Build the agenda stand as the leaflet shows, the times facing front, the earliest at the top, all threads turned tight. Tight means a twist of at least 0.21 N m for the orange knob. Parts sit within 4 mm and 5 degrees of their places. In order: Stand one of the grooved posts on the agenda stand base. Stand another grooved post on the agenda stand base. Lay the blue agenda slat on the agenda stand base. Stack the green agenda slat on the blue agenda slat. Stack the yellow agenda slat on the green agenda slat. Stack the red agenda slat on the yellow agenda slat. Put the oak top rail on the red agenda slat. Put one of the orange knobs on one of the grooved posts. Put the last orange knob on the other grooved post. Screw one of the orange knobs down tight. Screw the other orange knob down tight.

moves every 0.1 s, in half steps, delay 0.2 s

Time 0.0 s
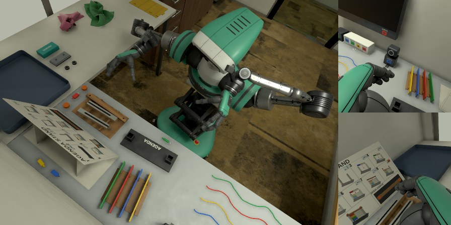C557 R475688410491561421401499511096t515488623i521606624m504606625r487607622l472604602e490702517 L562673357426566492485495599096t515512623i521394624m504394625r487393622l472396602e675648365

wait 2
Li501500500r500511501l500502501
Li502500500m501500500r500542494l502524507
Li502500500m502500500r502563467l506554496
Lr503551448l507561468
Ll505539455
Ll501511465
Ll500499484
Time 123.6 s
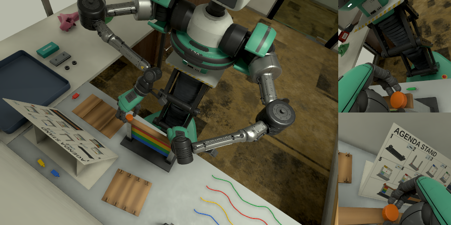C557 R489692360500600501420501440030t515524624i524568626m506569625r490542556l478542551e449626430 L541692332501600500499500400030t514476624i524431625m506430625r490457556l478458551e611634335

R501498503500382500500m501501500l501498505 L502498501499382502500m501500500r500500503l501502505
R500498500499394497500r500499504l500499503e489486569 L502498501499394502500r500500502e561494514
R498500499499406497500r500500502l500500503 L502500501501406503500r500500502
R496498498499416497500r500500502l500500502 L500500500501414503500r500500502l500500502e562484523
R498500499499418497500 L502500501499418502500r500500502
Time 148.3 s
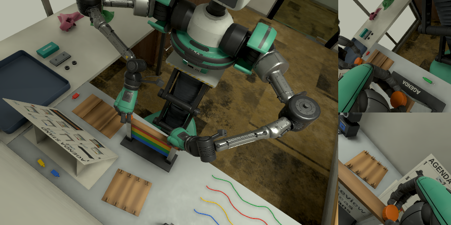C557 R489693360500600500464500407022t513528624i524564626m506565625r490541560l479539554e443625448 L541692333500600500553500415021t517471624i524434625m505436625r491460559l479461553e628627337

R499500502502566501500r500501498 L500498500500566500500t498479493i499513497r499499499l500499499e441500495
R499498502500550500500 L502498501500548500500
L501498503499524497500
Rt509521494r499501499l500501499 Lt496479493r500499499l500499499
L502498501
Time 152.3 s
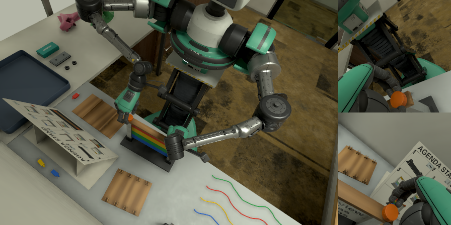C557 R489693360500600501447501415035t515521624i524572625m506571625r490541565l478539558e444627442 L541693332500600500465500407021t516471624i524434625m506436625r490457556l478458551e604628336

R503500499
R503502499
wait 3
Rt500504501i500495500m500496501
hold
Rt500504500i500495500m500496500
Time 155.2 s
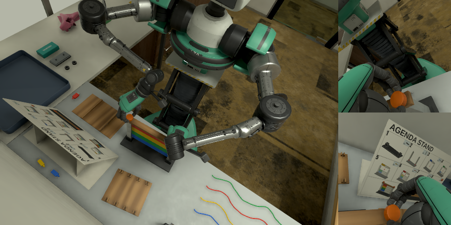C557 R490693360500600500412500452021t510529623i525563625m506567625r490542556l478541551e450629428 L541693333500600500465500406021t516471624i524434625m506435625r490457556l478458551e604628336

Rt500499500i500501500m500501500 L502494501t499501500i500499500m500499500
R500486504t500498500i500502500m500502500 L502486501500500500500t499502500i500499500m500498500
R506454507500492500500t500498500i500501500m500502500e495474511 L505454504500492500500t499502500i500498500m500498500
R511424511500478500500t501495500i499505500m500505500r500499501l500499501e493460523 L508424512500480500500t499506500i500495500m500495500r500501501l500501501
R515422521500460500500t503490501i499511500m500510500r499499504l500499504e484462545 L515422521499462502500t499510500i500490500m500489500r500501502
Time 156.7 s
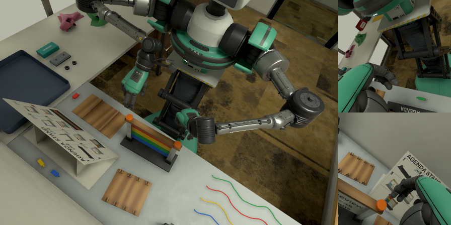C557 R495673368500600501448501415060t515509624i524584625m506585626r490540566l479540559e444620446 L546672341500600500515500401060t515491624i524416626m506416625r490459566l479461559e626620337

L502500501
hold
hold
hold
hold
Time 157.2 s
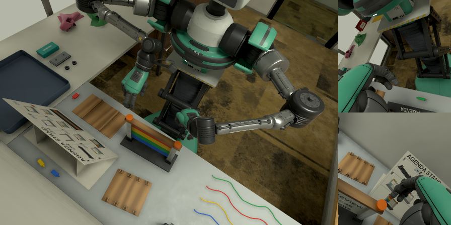C557 R495673368500600501447501415060t515509624i524584625m506585626r490540566l479540559e444620446 L546672341500600500515500401060t515491624i524416626m506416625r490460566l479461559e626620337

hold
hold
hold
hold
hold
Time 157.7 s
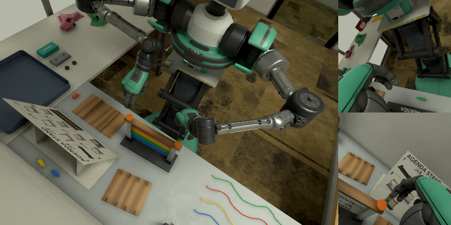C557 R495673368500600501447501415060t515509624i524584625m506585626r490540566l479540559e444620446 L546673341500600500515500401060t515491624i524416626m506416625r490460566l479461559e626620337

done
